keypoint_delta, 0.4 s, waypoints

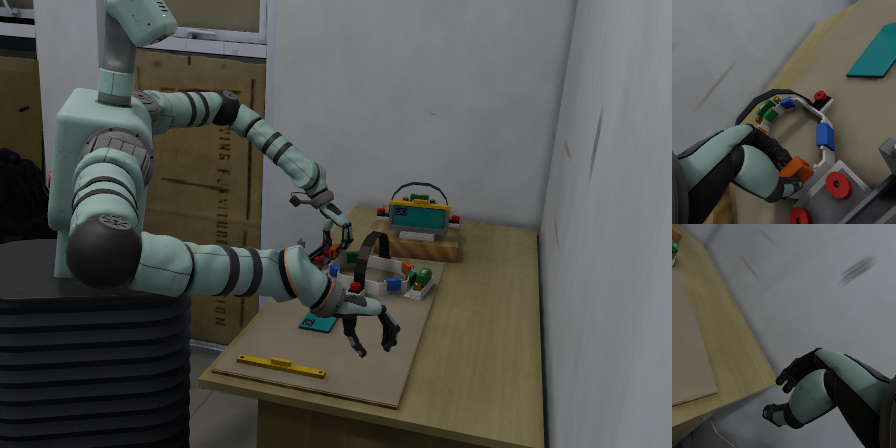R 95 528 1012, 30 95 7, 92 -31 22, 27, tips 12 20 105, 18 59 105, 3 59 105. L 39 606 1699, -1 100 0, -92 -1 39, 12, tips 13 -25 104, 17 -49 105, 3 -50 105. Base. Camera 685, 2 30 95, 100 -6 0

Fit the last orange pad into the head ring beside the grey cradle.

R500500499496502500504499502t500500500i500499500m500500500 L498500506518501485495500494t501487496i500509497m500503499 B500499500
